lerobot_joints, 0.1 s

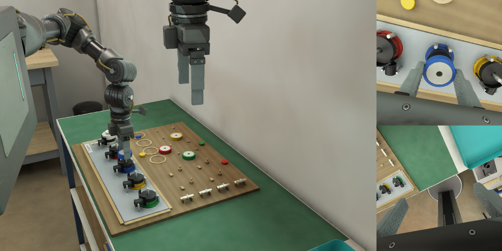R joints 151 -4 -135 103 -29 50 -160, 456 -30 1308, 0 0 -100, 0 -100 0, 110. L joints 76 76 -112 115 -59 -17 -40, 329 482 910, 0 0 -100, 25 -97 0, 49. Torso joints 872. Base. Camera 317 -689 1539, 18 89 -42, 98 -21 -1
{"right_j1.pos": 150.7, "right_j2.pos": -3.5, "right_j3.pos": -134.6, "right_j4.pos": 103.0, "right_j5.pos": -28.6, "right_j6.pos": 49.6, "right_j7.pos": -160.1, "right_grip.pos": 100, "left_j1.pos": 76.2, "left_j2.pos": 75.8, "left_j3.pos": -112.0, "left_j4.pos": 115.2, "left_j5.pos": -58.5, "left_j6.pos": -17.3, "left_j7.pos": -40.4, "left_grip.pos": 44, "t1.pos": 872.4, "forward.pos": 0.0, "left.pos": 0.0, "turn_left.pos": 0.0}

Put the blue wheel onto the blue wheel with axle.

{"right_j1.pos": 150.7, "right_j2.pos": -3.5, "right_j3.pos": -134.7, "right_j4.pos": 103.0, "right_j5.pos": -28.6, "right_j6.pos": 49.6, "right_j7.pos": -160.1, "right_grip.pos": 100, "left_j1.pos": 74.3, "left_j2.pos": 74.9, "left_j3.pos": -112.4, "left_j4.pos": 113.6, "left_j5.pos": -56.3, "left_j6.pos": -17.9, "left_j7.pos": -41.5, "left_grip.pos": 32, "t1.pos": 872.4, "forward.pos": -0.1, "left.pos": 0.0, "turn_left.pos": 0.0}
